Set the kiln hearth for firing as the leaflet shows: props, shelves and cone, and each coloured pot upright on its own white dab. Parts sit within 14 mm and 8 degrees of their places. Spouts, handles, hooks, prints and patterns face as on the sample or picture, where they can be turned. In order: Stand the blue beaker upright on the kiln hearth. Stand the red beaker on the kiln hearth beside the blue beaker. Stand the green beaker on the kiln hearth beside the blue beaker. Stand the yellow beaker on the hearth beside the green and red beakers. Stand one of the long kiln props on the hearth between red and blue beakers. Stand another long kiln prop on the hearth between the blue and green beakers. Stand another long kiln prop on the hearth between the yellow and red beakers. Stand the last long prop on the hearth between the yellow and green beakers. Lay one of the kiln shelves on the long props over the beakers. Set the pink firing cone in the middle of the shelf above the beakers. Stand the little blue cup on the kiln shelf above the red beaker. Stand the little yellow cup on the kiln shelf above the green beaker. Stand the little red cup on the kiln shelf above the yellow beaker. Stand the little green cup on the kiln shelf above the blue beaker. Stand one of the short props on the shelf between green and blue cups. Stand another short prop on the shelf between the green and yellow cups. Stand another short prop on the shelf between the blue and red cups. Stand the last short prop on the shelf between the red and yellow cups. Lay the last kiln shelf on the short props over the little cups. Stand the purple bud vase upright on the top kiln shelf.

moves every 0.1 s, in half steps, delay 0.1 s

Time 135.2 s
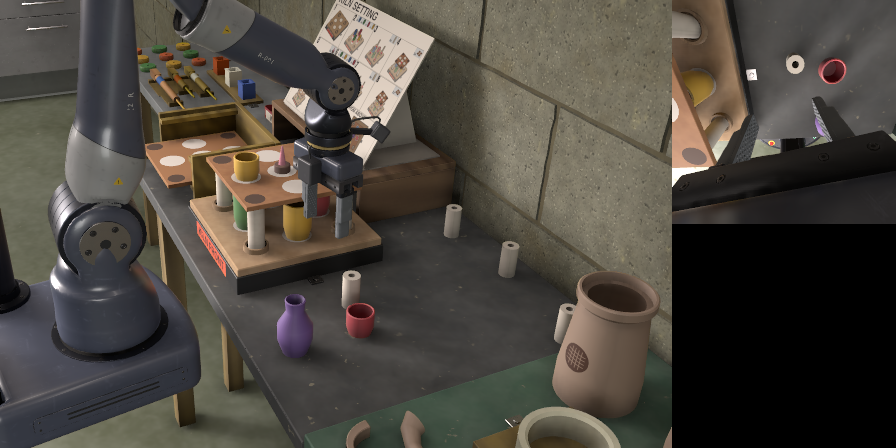C529 R503650519500600501566501425067e443539491

R556564433499474498500
R543566449499480498500
R531566465500488500500
R514552483
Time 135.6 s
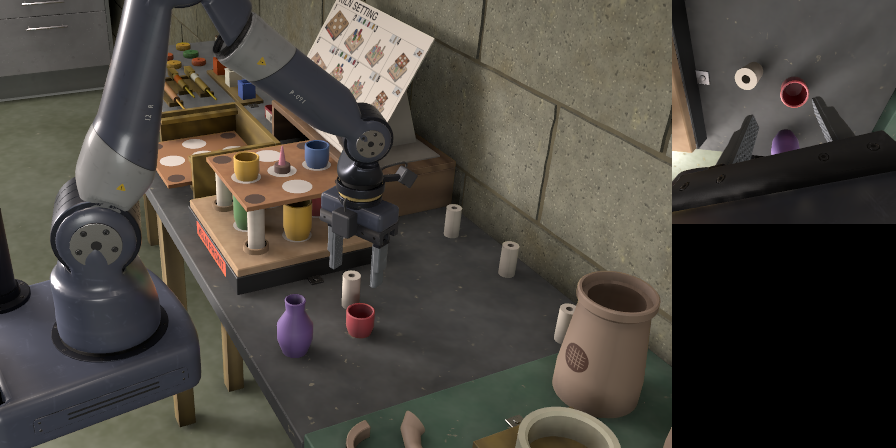C529 R514663506500600501579501439067e458544491

R505534493499498498500
R499516498
hold
hold
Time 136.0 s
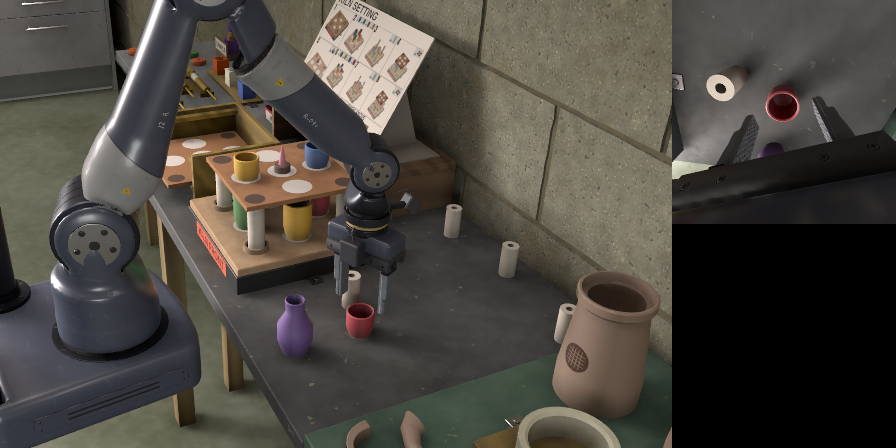C529 R516671503500600500581500441067e465547492

hold
hold
hold
R500500500
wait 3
R498510501
R498522501
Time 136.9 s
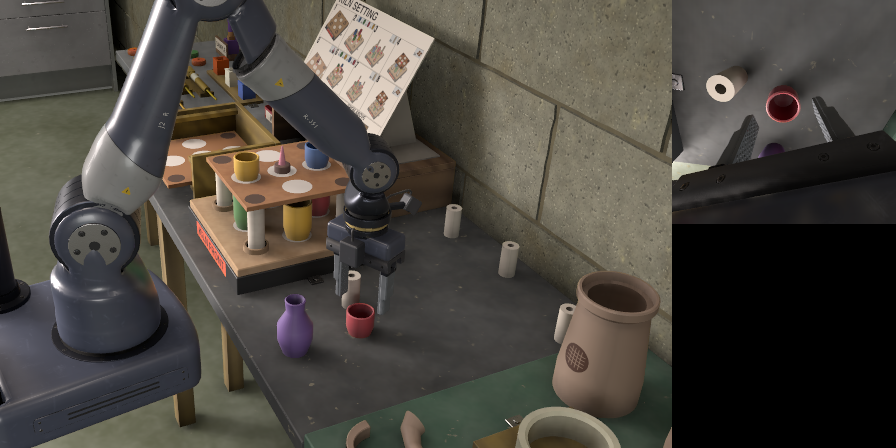C529 R516671504500600500580500441067e465547492

R500532500
R499536498500500500470
R499530498
R500516500
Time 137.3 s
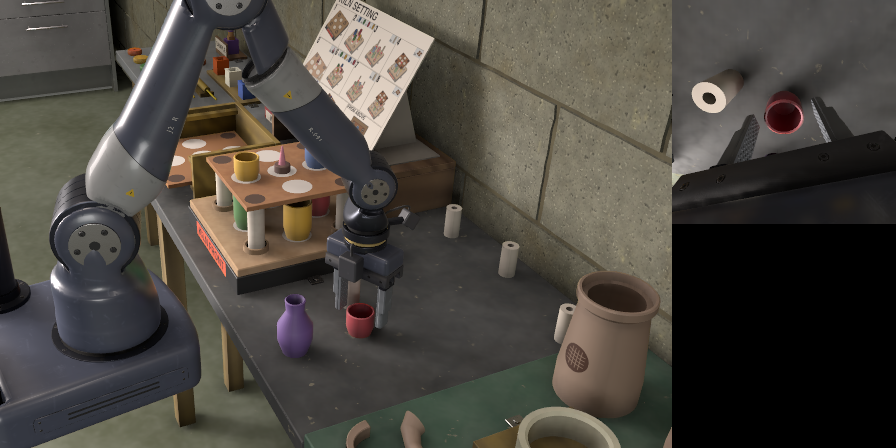C529 R516679504500600500580500441061e470550493

R500506500
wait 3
R499500498500500500494
hold
hold
R500480500
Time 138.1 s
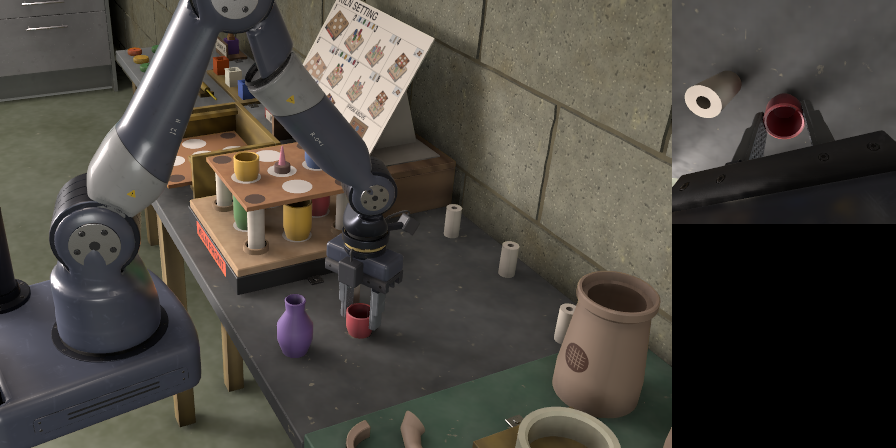C529 R516680504500600500580500441042e471551494

R498456501
R493430511
R488410520
R479404535
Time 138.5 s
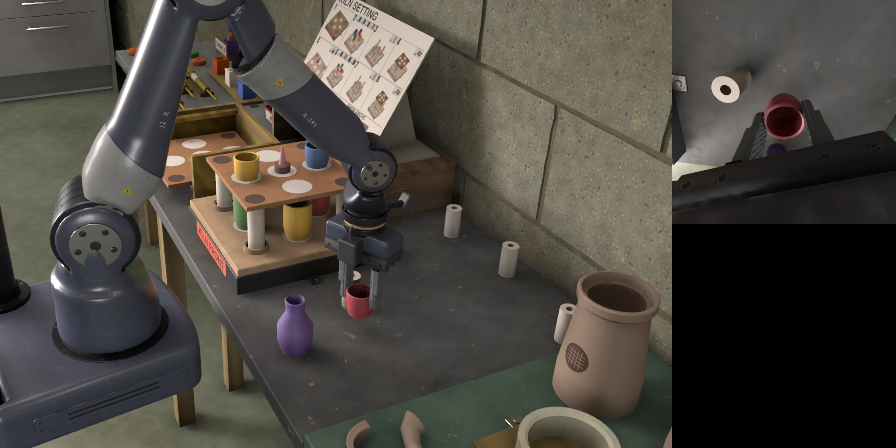C529 R515669505500600500580500441042e464547493

R472412548
R468420562
R465428570
R460438574
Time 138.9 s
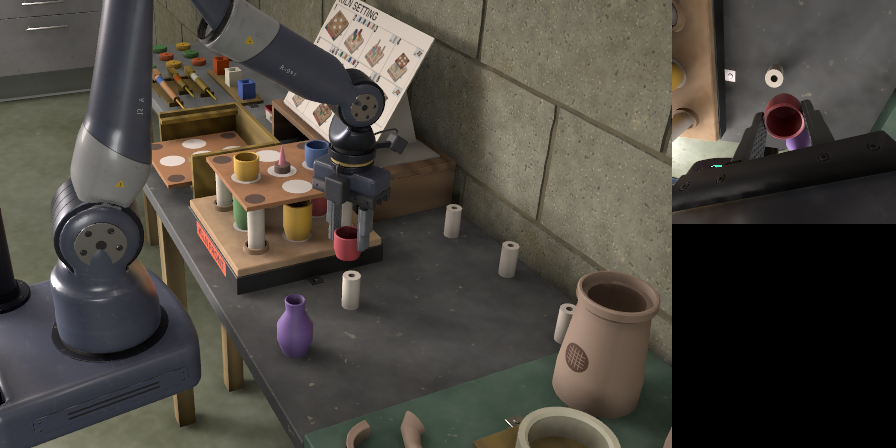C529 R509650517500600500580500441042e448541492

R457444580
R455452584
R454460586
R454468589
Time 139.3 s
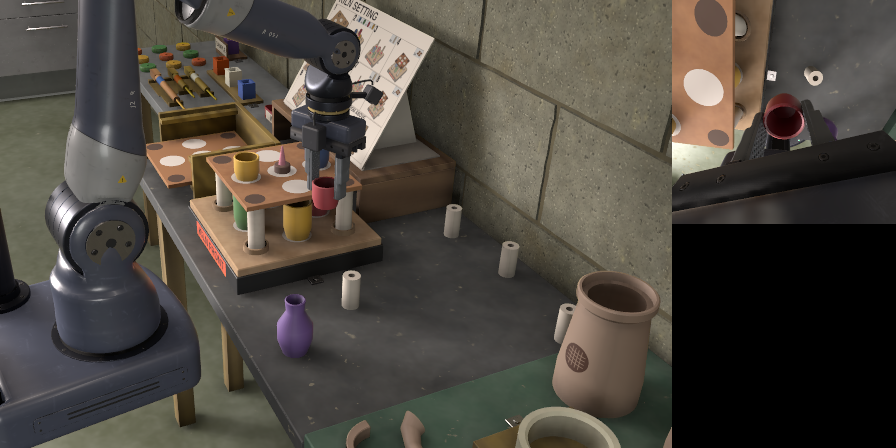C529 R500638535500600500580500441042e440539493

R454476589
R458492581
R465508565
R480518539
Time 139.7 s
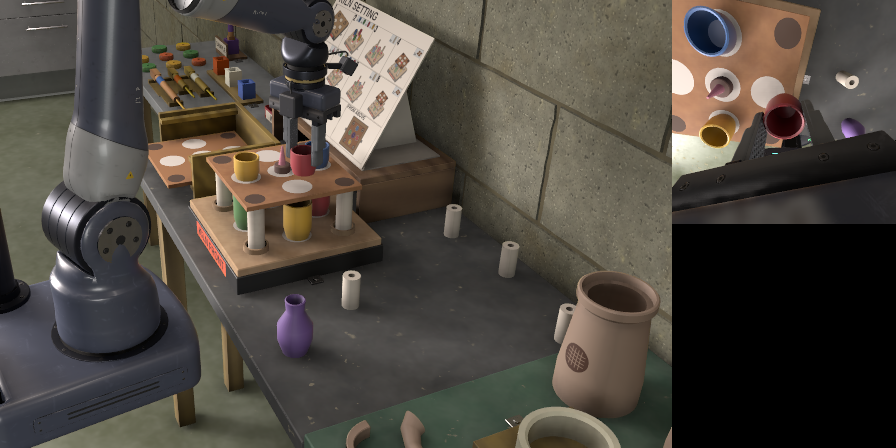C529 R490635553500600500580500441042e438539497

R493522516
R498516501
hold
hold
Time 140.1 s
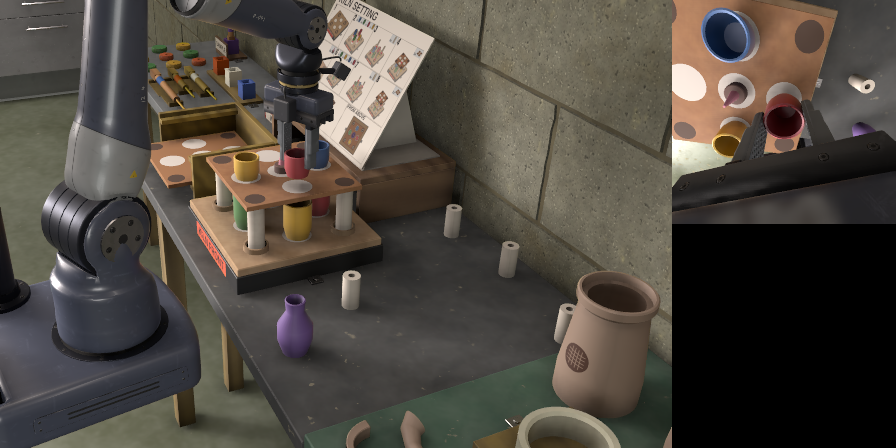C529 R488638556500600500580500441042e440540500

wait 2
R502508499
R502518499
R502524499
R499520498
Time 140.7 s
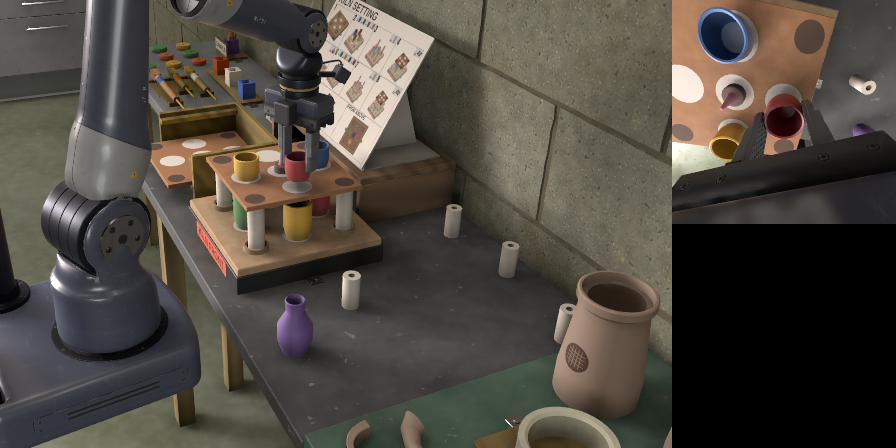C529 R489640556500600500580500441042e441540501

R500514500
R500510497500500500518
hold
hold
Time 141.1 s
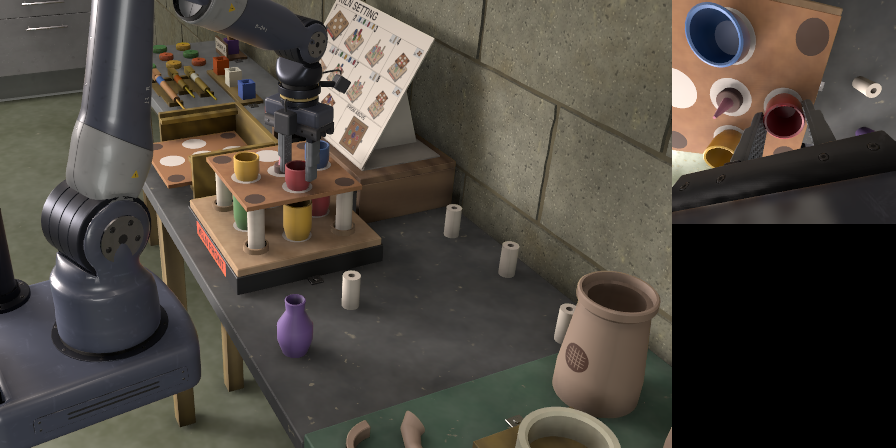C529 R489644556500600500580500441049e442541503

hold
R500500500
hold
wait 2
R499478498
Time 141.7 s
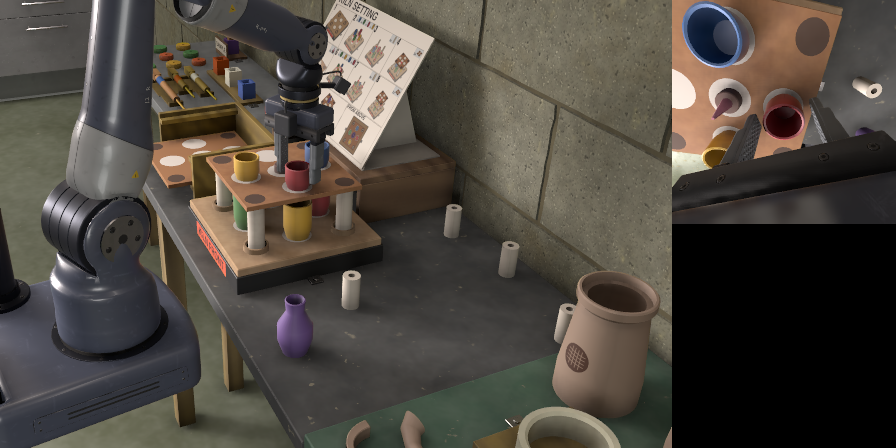C529 R489644557500600500580500441060e442541503

R499458498
R500438503
R500430513500502500497
R495436541500504500500
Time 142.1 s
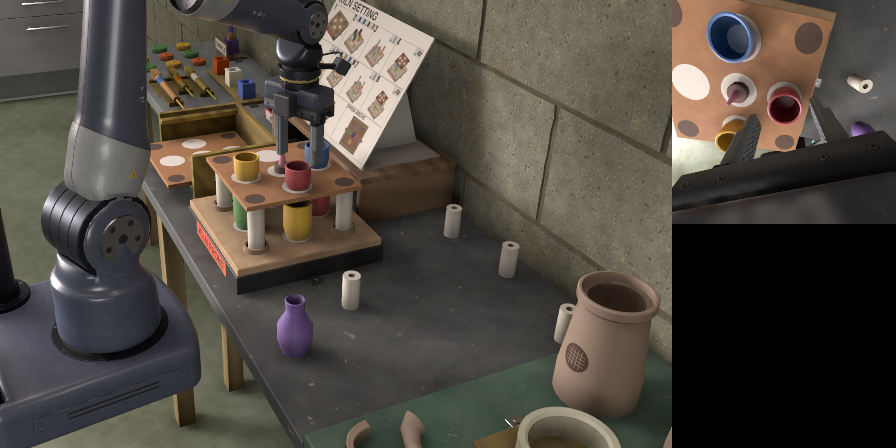C529 R489632558500600500580500440058e439540499

R490450570500506500500
R490464591500510500500
R490476599500514500500
R489486600500514500500
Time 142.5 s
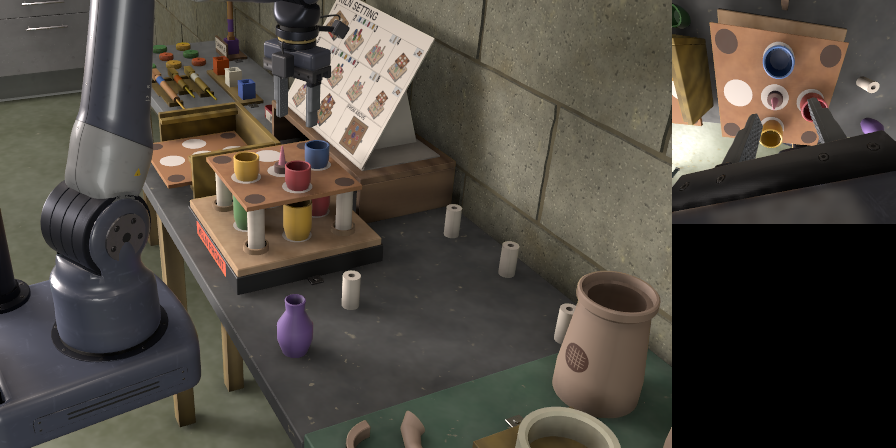C529 R487624574500600500576500435057e441541505

R489492600501514502500
R488498603501516502500
R487504601502516499500
R487510601502514499500
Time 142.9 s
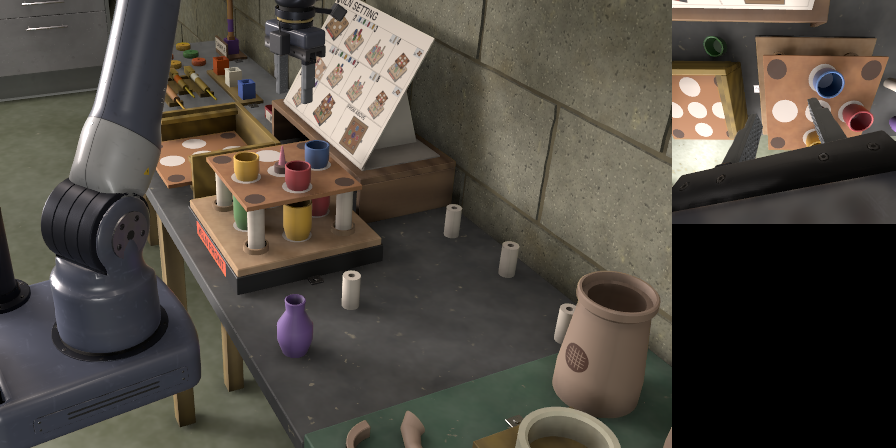C529 R484623596500600499568500427057e446548521

R490518599503514500500
R490528599501516502500
R490538591500516500500
R490552583502514499500
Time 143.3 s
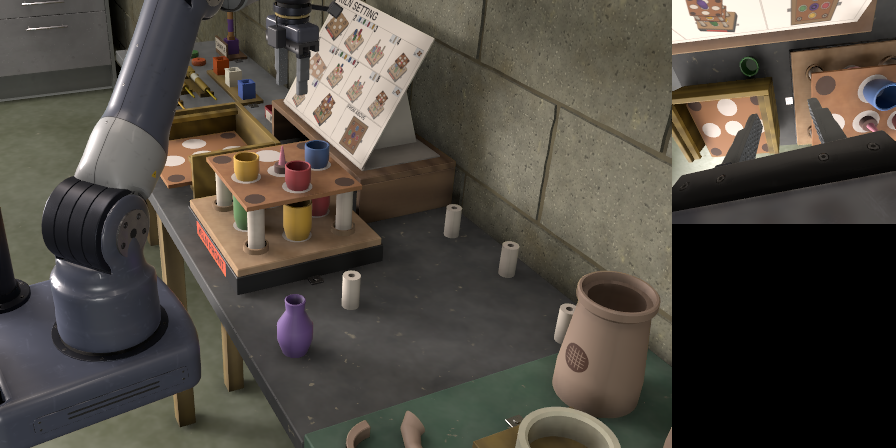C529 R482628619499600499560500420057e450560539

R491566574503514500500
R493580558503516500500
R495590541502516499500
R497596525502514499500
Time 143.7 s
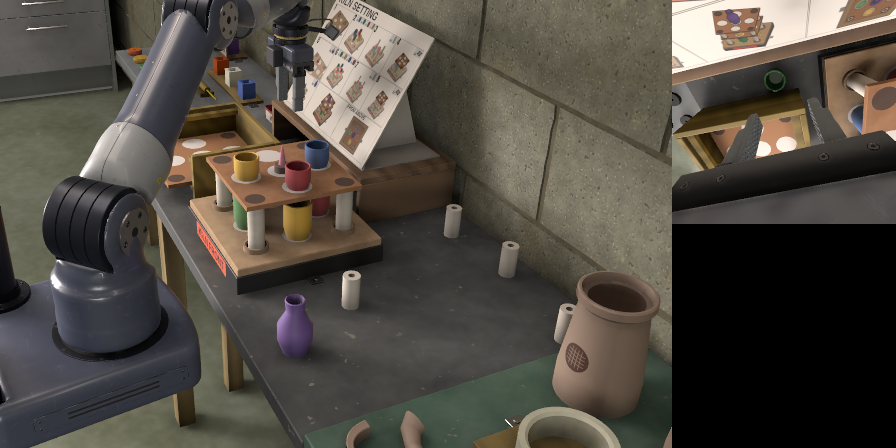C529 R480644634500600500550500413057e452576553

R499600514500512500500
R499588506500508500500
R498574501503506500500
R500552497
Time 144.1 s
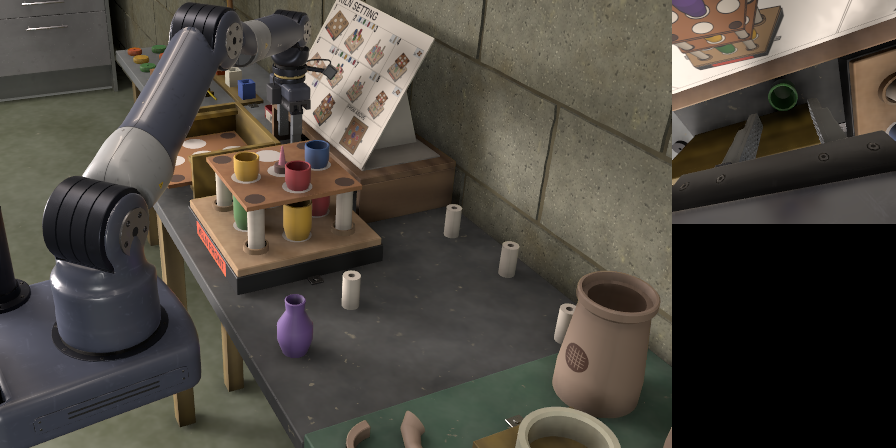C529 R480666637500600500542500409057e453587560

R500532497
R500514497
hold
hold
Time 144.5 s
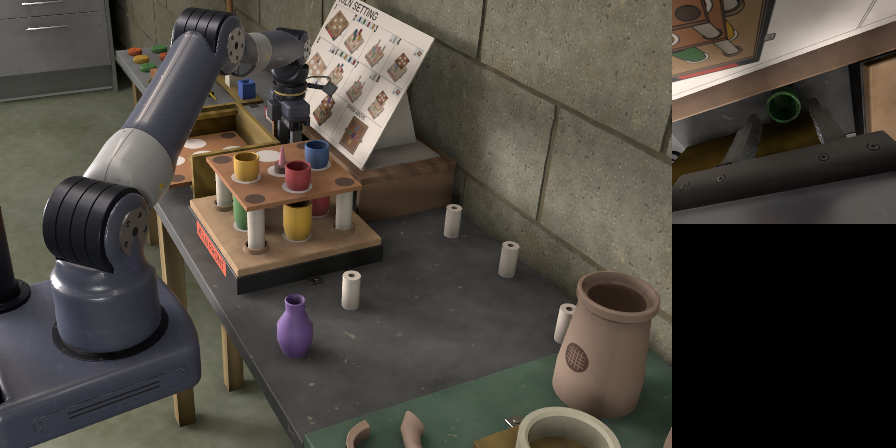C529 R480671637500600500542500409057e453588560

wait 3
R499496498
R500494497
hold
hold
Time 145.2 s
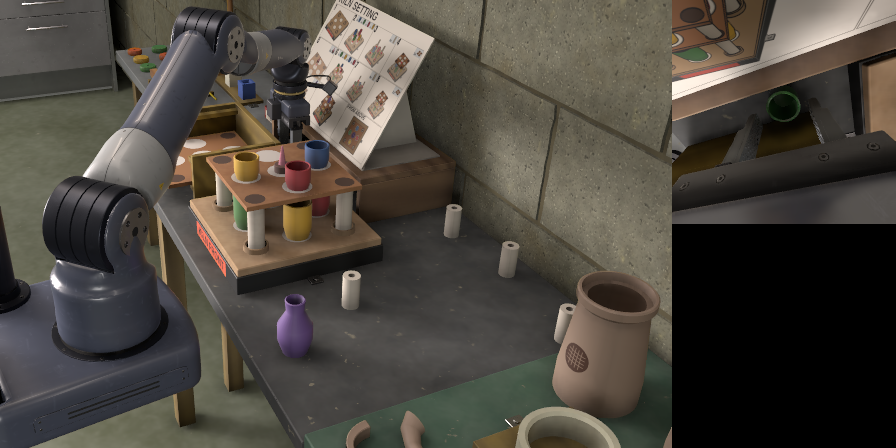C529 R480670637500600501542501409057e453588560

hold
R497510497
R496522498
R497530500
R499532498
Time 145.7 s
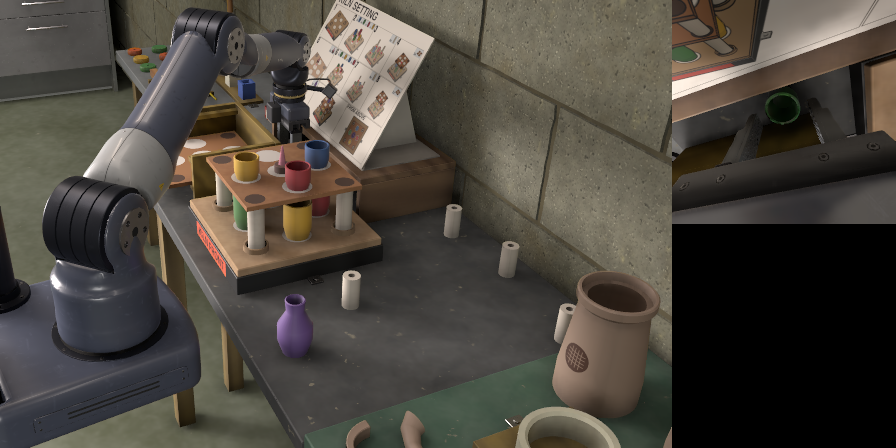C529 R480673637500600500542501409057e453589561

R500528497
R500516497
R500506497
hold
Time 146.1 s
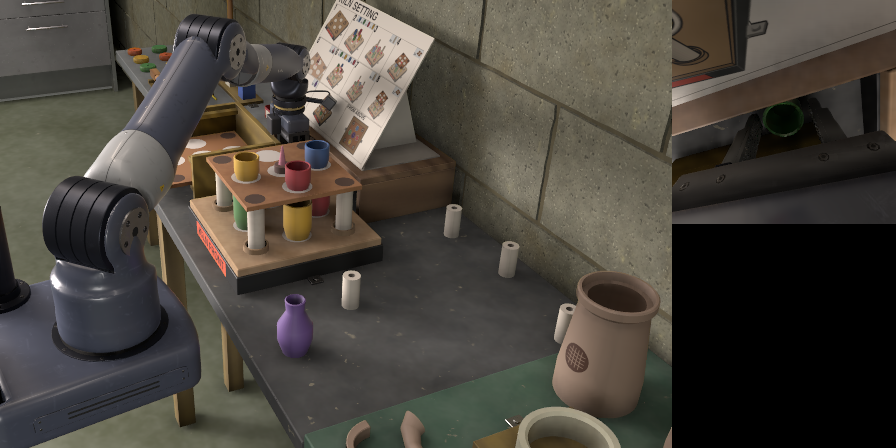C529 R480679637500600500542501409057e454591562

hold
R499498498500500500480
hold
hold
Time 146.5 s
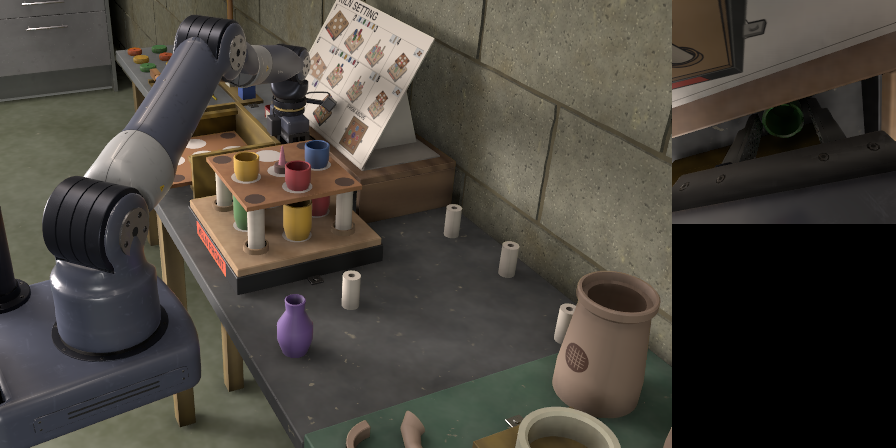C529 R480679637500600500542500409052e454591562

hold
hold
hold
R500498497500500500496
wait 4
R499480498
R499458498
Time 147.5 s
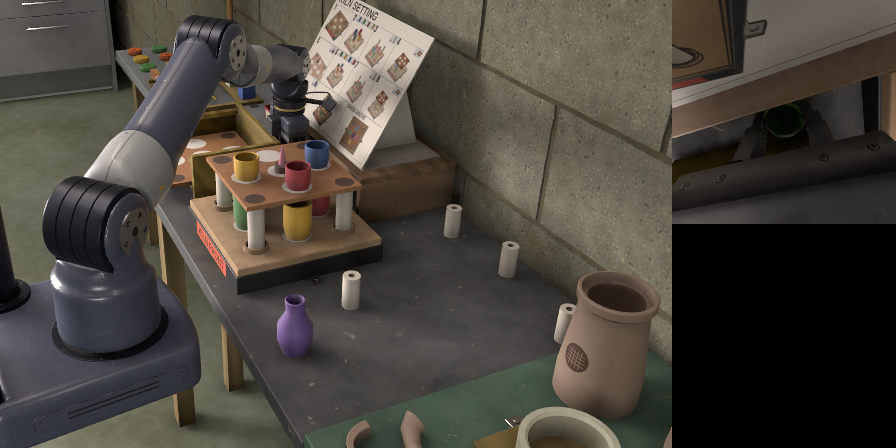C529 R480679637500600500542500409041e454592562

R500430497
R500408497
R499398493
R497398487
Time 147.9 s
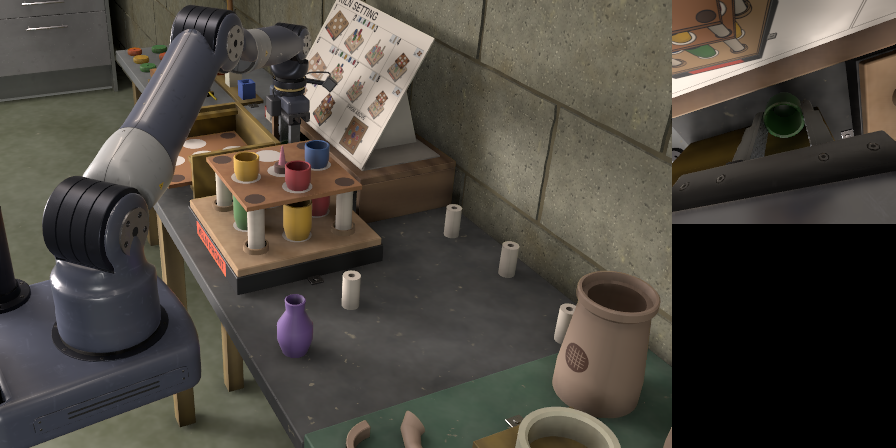C529 R480663637500600500542500409041e452584558

R497400477
R496404464
R494410448
R491422435
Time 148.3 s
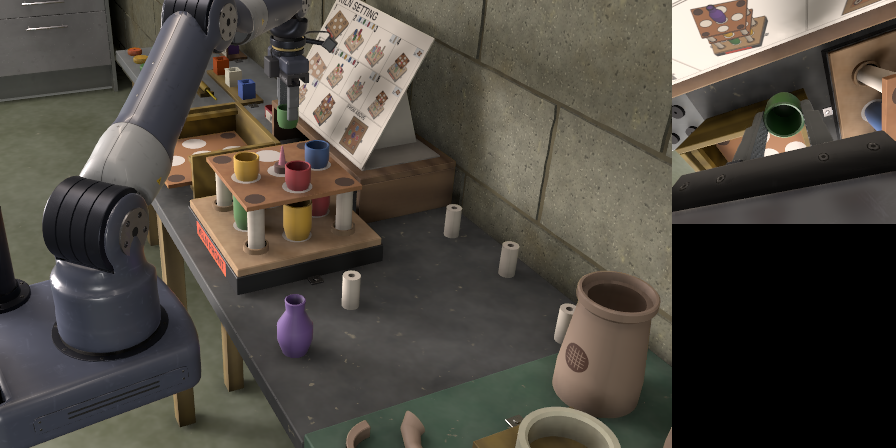C529 R479645632500600501542501409041e451576553

R489438421
R489452411
R488468404
R487484399
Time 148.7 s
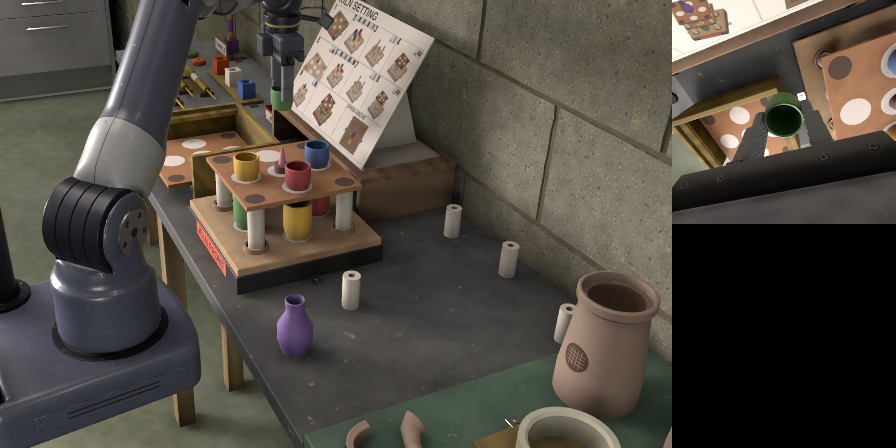C529 R477631616500600501542501409041e447559538

R487500399
R488512404
R490524418
R492534439
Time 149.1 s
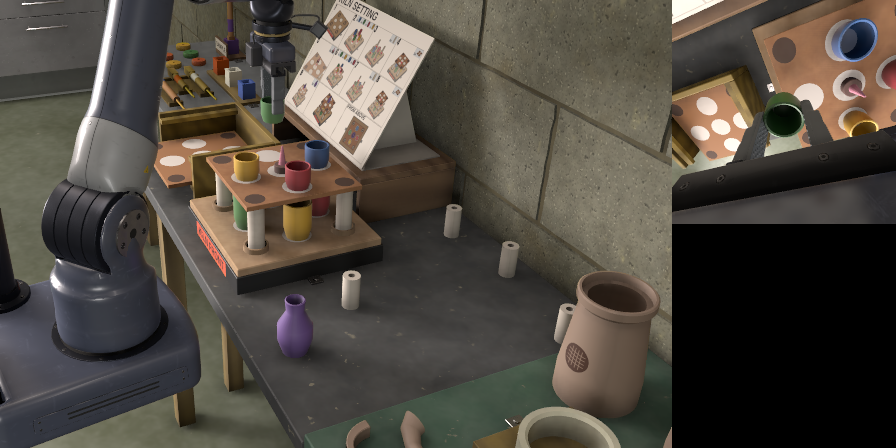C529 R474631593500600501542501409041e441546518

R495532465
R499524486
R502514496
R502504499
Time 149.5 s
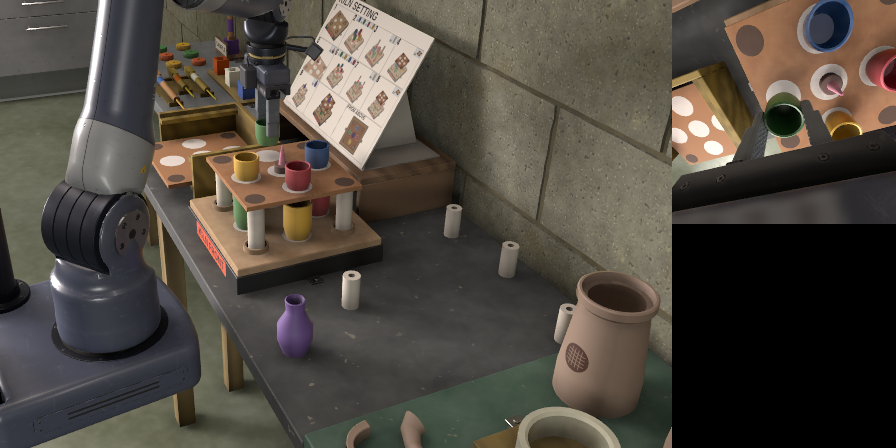C529 R473637586500600500542500409041e441545516

hold
hold
R502508499
R502520499
R502524499
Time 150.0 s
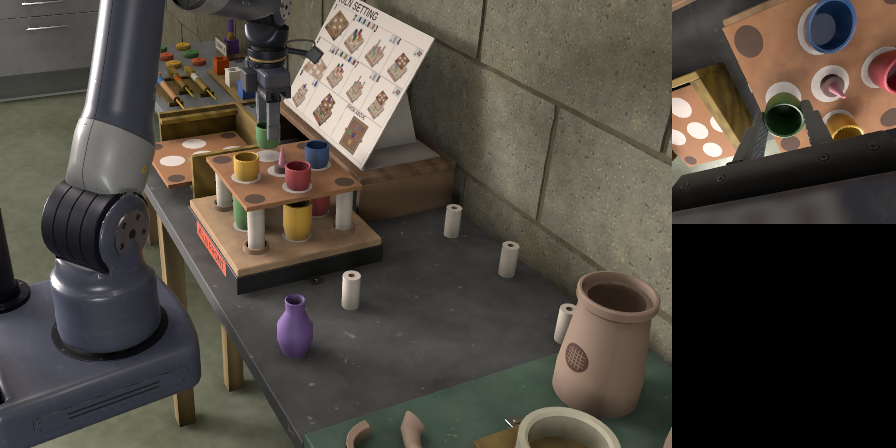C529 R473639586500600500542500409041e441545517

R500520497
R500516497
R500510500500500500518
R500504500
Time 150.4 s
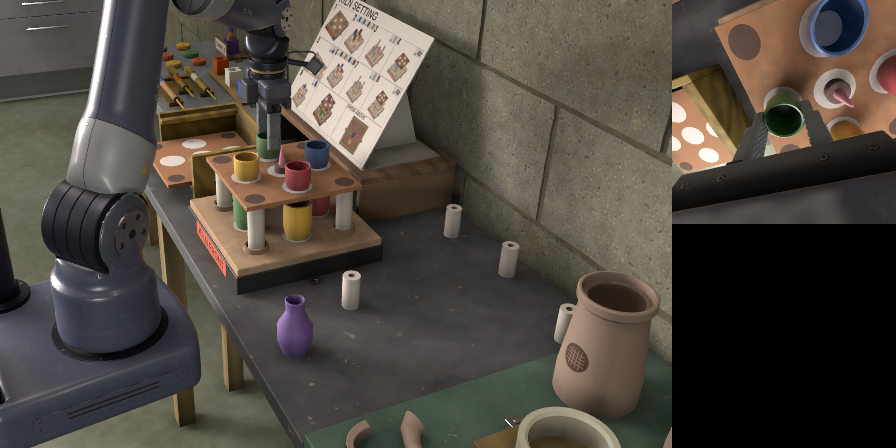C529 R473643586500600500542500409041e442546519

hold
hold
R500498497
hold
hold
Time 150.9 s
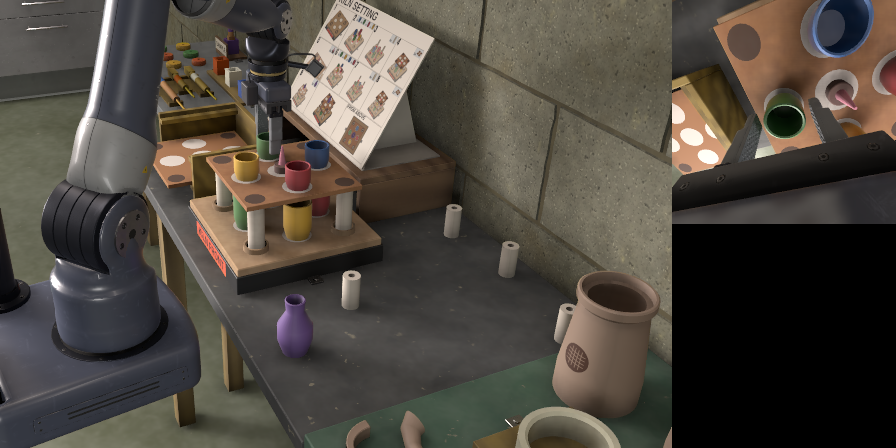C529 R473644587500600500542500409059e442546519

R500480497
R503460497
R517446496
R537442495502500499496
R566454495502500496500
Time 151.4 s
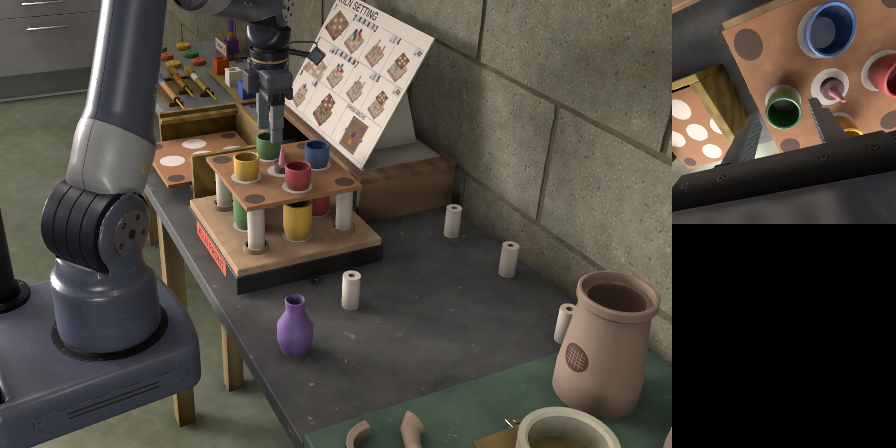C529 R476635586500600500542500409059e442545516

R589470495502500496500
R600488493502500496500
R603498493502500493500
R603506493502500493500
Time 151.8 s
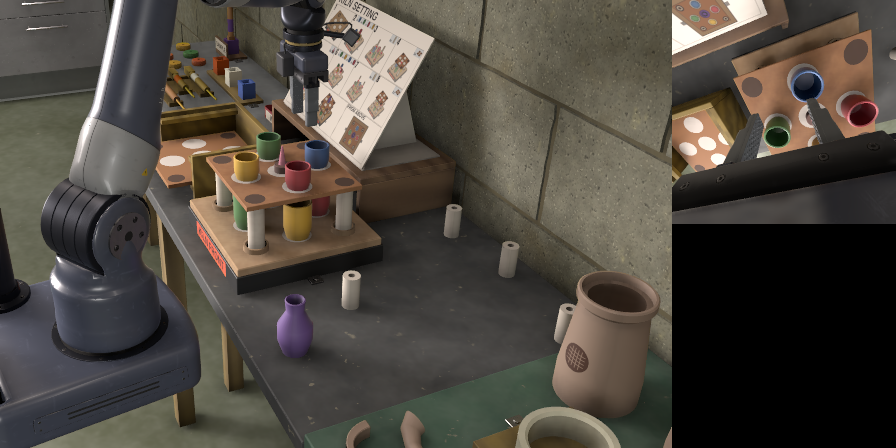C529 R492630586502600502542501409055e447547517

R603512493502500493500
R600518493504500492500
R599520494504500492500
R599524494503500495500
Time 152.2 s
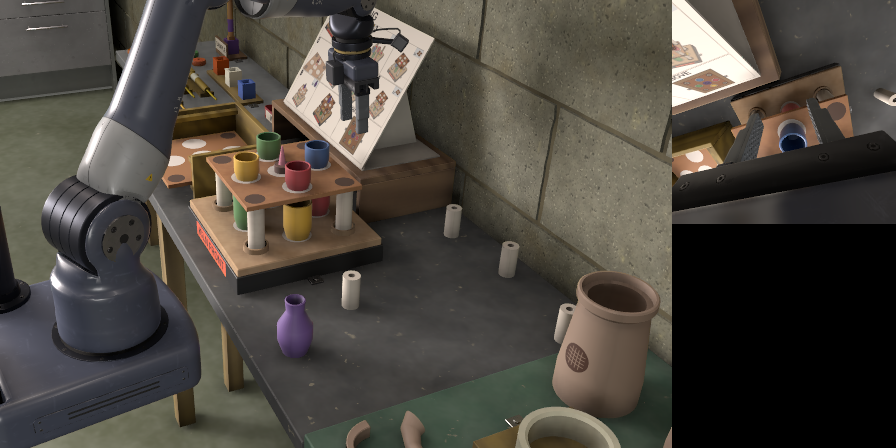C529 R515633585507600503542500409055e458552521

R597528493503500495500
R596532494504500492500
R594536495504500492500
R593542494502500493500
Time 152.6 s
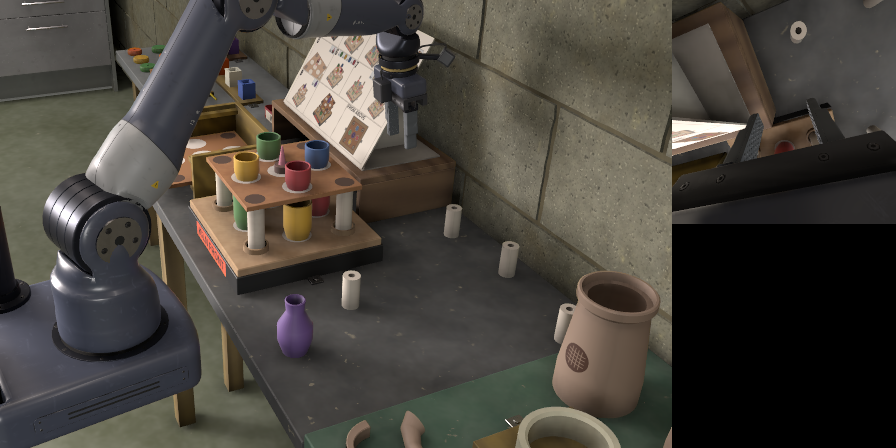C529 R539640584512599506542500409055e473563525

R589550495502500493500
R576560495503500495500
R565568494503500495500
R543570496503500495500
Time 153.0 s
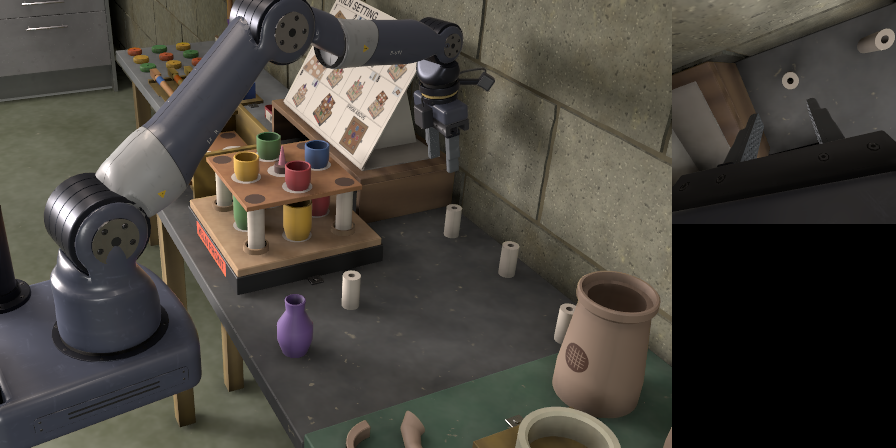C529 R556650583515599507542500409055e482573528

R520566499502500496500
R506548501
R500530497
R497512497
